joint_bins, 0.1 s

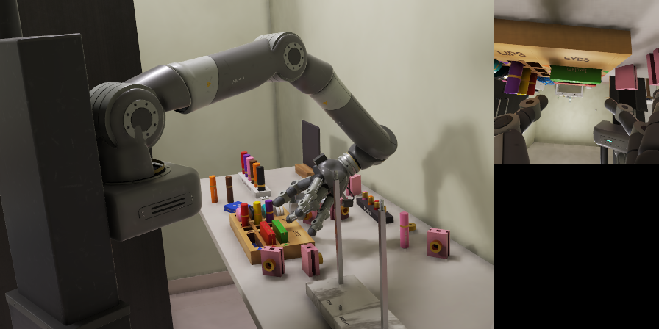R joints 2 75 -3 61 -19 129 60, 538 82 109, -75 45 -48, -50 -86 -2, 100, tips 0 -63 176, 30 124 157, 0 60 178, -30 125 157. Torso joints 825. Base. Camera -485 -940 593, 64 73 -24, 73 -67 -8

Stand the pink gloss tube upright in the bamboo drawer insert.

127 124 126 127 125 123 127 143 128 129 128 128 128 128 128 125 128 128 128 128 128 128 128 128
